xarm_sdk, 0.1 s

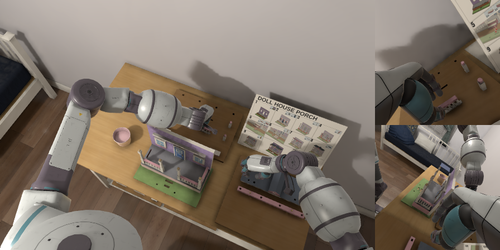R 514 -341 264, 0 0 -100, 12 99 0, 19, tips 21 39 153, 33 78 155, 9 77 154. L 746 -61 105, -5 7 -100, -99 9 5, 26, tips 21 -35 153, 34 -81 155, 9 -82 155. Base. Camera 79 -208 1441, 42 15 -89, 32 -95 0
right.set_servo_cartesian([513.8, -341.0, 264.1, 179.7, 0.1, 173.3])
right.set_gripper_position(134)
right.move_thumb(21.0, 38.5, 153.0)
right.move_index(33.3, 77.9, 154.5)
right.move_middle(8.8, 77.4, 154.4)
left.set_servo_cartesian([746.1, -61.4, 104.7, 176.9, 3.9, -95.5])
left.set_gripper_position(185)
left.move_thumb(21.3, -35.0, 153.3)
left.move_index(33.8, -81.0, 155.2)
left.move_middle(8.8, -81.5, 154.7)
base.move(0.0, 0.0, 0.0)

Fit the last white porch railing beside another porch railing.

right.set_servo_cartesian([513.7, -340.7, 264.2, 179.8, 0.1, 173.3])
right.set_gripper_position(133)
right.move_thumb(21.1, 38.3, 153.1)
right.move_index(33.3, 78.0, 154.5)
left.set_servo_cartesian([745.6, -61.6, 91.4, 176.9, 3.8, -95.5])
left.set_gripper_position(154)
left.move_thumb(21.3, -37.5, 152.9)
left.move_index(33.8, -78.0, 154.7)
left.move_middle(8.8, -80.6, 154.7)
base.move(0.0, 0.1, 0.0)
